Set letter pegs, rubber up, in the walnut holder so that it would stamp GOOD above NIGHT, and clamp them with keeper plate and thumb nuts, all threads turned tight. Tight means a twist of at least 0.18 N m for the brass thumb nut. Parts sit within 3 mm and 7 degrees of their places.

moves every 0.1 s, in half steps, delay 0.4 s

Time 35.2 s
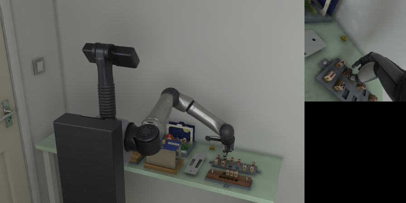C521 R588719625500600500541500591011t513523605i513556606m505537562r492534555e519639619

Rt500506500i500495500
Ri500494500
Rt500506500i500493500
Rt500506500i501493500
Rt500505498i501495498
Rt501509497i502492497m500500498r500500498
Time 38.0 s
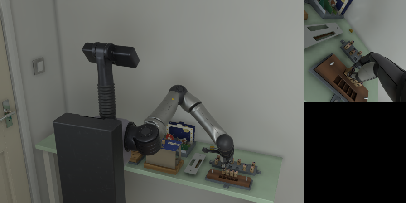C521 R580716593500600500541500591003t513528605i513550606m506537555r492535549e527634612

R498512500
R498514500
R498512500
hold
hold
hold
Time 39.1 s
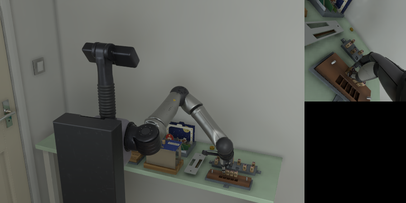C521 R580718593500600501542499591004t513528605i513551606m506537555r492535549e528635612

Rt500496500i499505500m500500502r500500502
Ri500503499m500500504r500499504
Ri500501499r500499505
Rt500500499m500501503r500499504
Rm500501503
R498490502m500500502r500500502
R498474502
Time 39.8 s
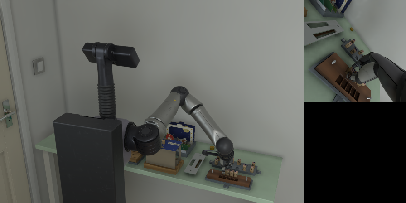C521 R580718593500600501542499591011t513523605i513556606m506537556r492535551e528635612

R498460500m500500501
R498456500m500500501
R500464510
R503478530m500500501
R507490559e467504519
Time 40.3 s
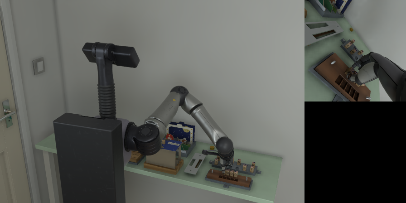C521 R580717593500600501542499591011t513523604i513556605m506537560r492534555e528634612

R512496591498498502500
R513500606
R514502602
R509516578
R505536548
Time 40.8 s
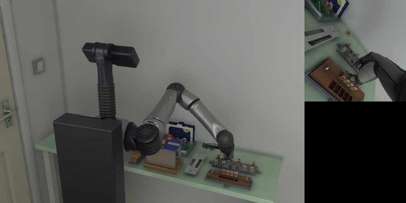C521 R581711595500600501542499591011t513523604i513556605m506537562r492534556e524631613

R501548523
R498548508
R498534502
R498520500
hold
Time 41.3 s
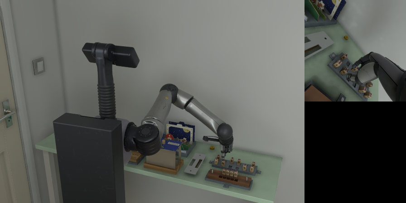C521 R584713614499600500541500591011t513523604i513556605m506537562r492534556e518634617

hold
hold
hold
Rt500504500i500496500
hold
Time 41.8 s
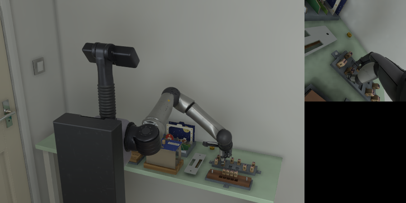C521 R584721615500600500541500591011t513523604i513556605m506537562r492534556e520638618

Ri500495500
Rt500503500i500495500
Rt500503500i501495500
Rt500499500i500498499
Rt500504499i501495498m500499499r500500499
Rt501506498i501494498m500500497r500500497
